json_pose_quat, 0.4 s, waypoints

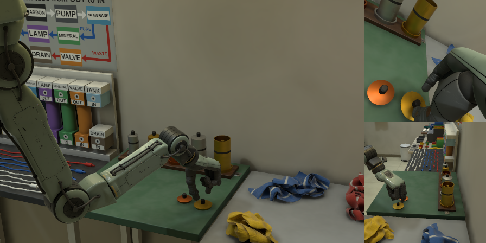R 634 -128 52, 4 0 -100, 99 -10 4, 19, tips 19 30 149, 20 83 151, 8 53 90, -13 49 80. Base. Camera -595 -1107 895, 71 61 -36, 64 -77 -4
{"arm": {"position": [0.634, -0.128, 0.052], "rotation": [0.014, 0.741, 0.671, 0.016], "gripper": 0.019, "thumb": [0.019, 0.030, 0.149], "index": [0.020, 0.083, 0.151], "middle": [0.008, 0.053, 0.090], "ring": [-0.013, 0.049, 0.080]}, "base": [0.000, 0.000, 0.000]}

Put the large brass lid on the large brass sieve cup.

{"arm": {"position": [0.633, -0.131, 0.032], "rotation": [0.013, 0.740, 0.672, 0.016], "gripper": 0.008, "thumb": [0.019, 0.036, 0.149], "index": [0.021, 0.072, 0.151], "middle": [0.008, 0.053, 0.089], "ring": [-0.014, 0.049, 0.080]}}
